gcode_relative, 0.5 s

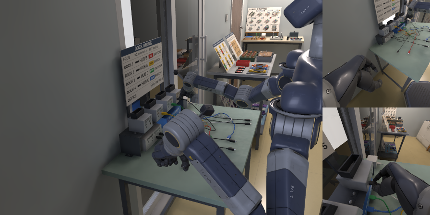R 691 -537 141, 56 -8 -83, -14 -99 0, 0, tips 13 37 124, 17 59 127, 6 45 62, -10 44 56, -22 42 51. L 364 301 273, -16 -34 -93, -91 42 0, 14, tips 15 -26 124, 16 -68 126, 6 -43 74, -10 -41 66, -21 -39 59. Base. Camera 119 891 714, 41 -83 -38, -90 -42 -6

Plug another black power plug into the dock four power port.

T1 G91 G1 X0.0 Y0.0 Z0.0 A0.0 B0.0 C0.0 S14.4
T1 M100 (thumb) -0.5 -15.3 1.3
T1 M100 (index) -1.0 15.1 0.3
T1 M100 (middle) 0.1 -1.0 4.2
T1 M100 (ring) 0.2 -2.2 3.1
T1 M100 (little) -0.1 -0.6 2.4
